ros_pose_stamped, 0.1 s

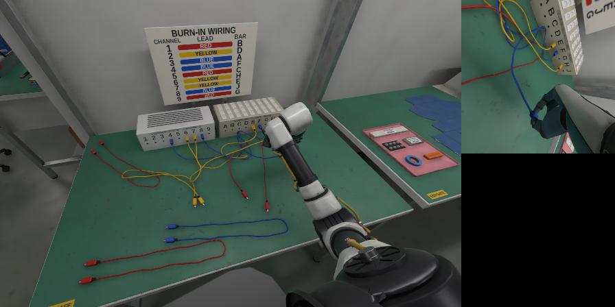R 427 -480 921, -37 -42 -83, 93 -18 -32, 0, tips 15 36 123, 18 58 124, 6 45 63, -10 43 56, -22 41 51. Base. Head -25 44. Camera 87 -39 1435, 62 -30 -73, -42 -91 2
pose: {position: {x: 0.4267, y: -0.4804, z: 0.9215}, orientation: {x: 0.710, y: 0.641, z: -0.290, w: 0.035}}
gripper: {position: 0.0004}
thumb: {thumb_x: 0.0152, thumb_y: 0.0358, thumb_z: 0.1233}
index: {index_x: 0.0182, index_y: 0.0575, index_z: 0.1244}
middle: {middle_x: 0.0064, middle_y: 0.0450, middle_z: 0.0631}
ring: {ring_x: -0.0098, ring_y: 0.0429, ring_z: 0.0558}
little: {little_x: -0.0221, little_y: 0.0415, little_z: 0.0512}
base: {forward: 0.0000, left: 0.0000, turn_left: 0.000}
head: {pan: -0.437, tilt: 0.769}

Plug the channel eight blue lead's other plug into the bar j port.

pose: {position: {x: 0.4510, y: -0.4867, z: 0.9201}, orientation: {x: 0.594, y: 0.757, z: -0.270, w: 0.030}}
gripper: {position: 0.0000}
thumb: {thumb_x: 0.0182, thumb_y: 0.0574, thumb_z: 0.1144}
index: {index_x: 0.0199, index_y: 0.0356, index_z: 0.1143}
ring: {ring_x: -0.0098, ring_y: 0.0430, ring_z: 0.0555}
little: {little_x: -0.0215, little_y: 0.0415, little_z: 0.0522}
base: {forward: 0.0000, left: 0.0001, turn_left: 0.000}
head: {pan: -0.435, tilt: 0.769}
